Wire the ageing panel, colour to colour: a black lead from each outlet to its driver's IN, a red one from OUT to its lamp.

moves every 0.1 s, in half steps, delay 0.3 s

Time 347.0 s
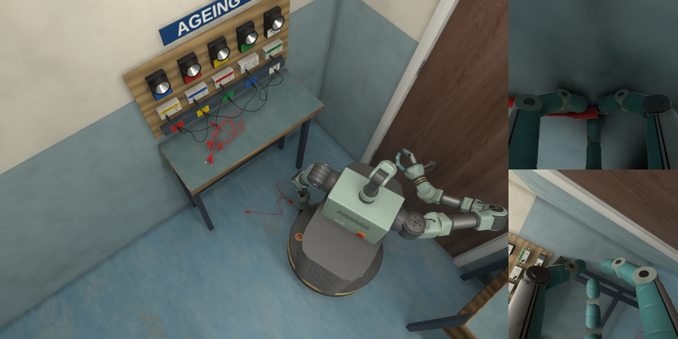C563 R674899471469500595500600500021t500481646i516509646m484509646e740869374 L557999464500600501600500500017t500515632i514491632m484492632e547948457

Lt500497501i501500501m500499501
L502498494t500497501
L505490497498500499500t500497501
L509476505495500503500t500497501m499500501
L513462512489500507500t500496500
L515454519486500510500t500495500
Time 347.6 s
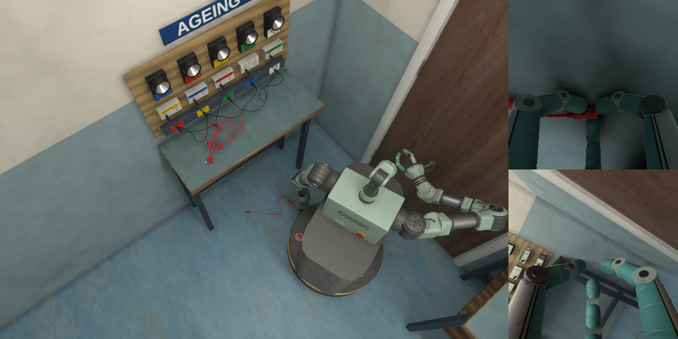C563 R674899471469500595500600500021t500481646i516509646m484509646e740869374 L558999464500600500600500500015t500511632i514490632m485491632e547948458

L512458514484500512500t500500499i499501499m501501499
L508472509487500508500t500498498i495503498m505503498
L503484503t500498500i497502500m503501500
Li496502501m504502501
Li497502501m503502501
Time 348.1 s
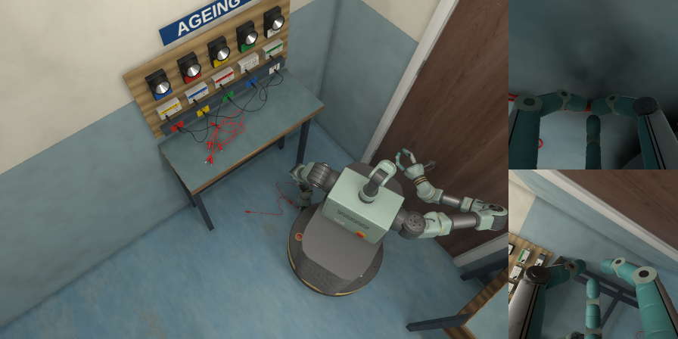C563 R674899471469500595500600500021t500481646i516509646m484509646e740869374 L560999466495600492600505500011t500507632i515492632m484491632e545942469

Li496502500m504502500
Li495503500m504503500
L498496499t500513500i505497500m496498500
L493492496501500498500t500519501i511494499m490494500e493492510
L484484491503500499500t500516500
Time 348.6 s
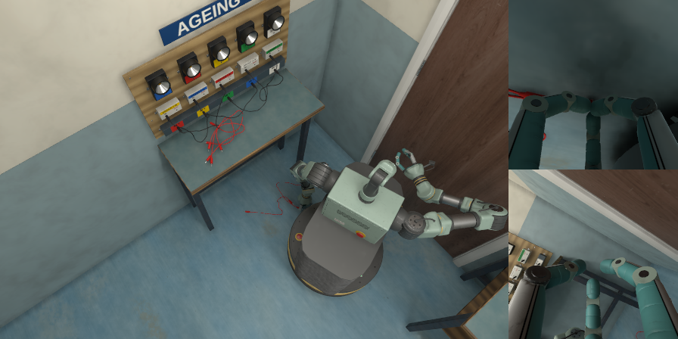C563 R674899471469500595500600500021t500481646i516509646m484509646e740869374 L560999466494599490600506500002t500504633i510494633m490494633e545942470

L477476486503500497500
L475474486505500497500t500502499
L476476488
L484484491503500497500
L491490495
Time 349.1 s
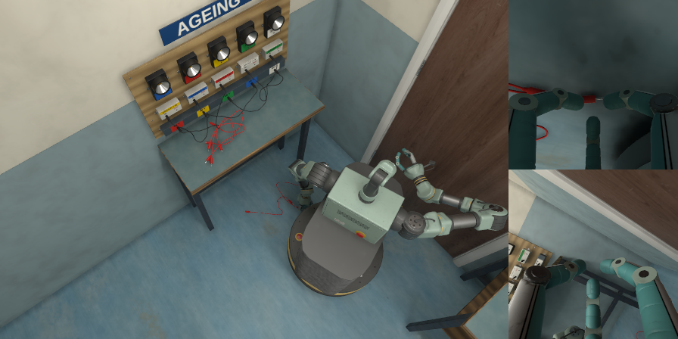C563 R674899471469500595500600500021t500481646i516509646m484509646e740869374 L557999465495599491600505500029t500523633i519489632m481489633e539939472

hold
L500498500500500500500
hold
hold
hold
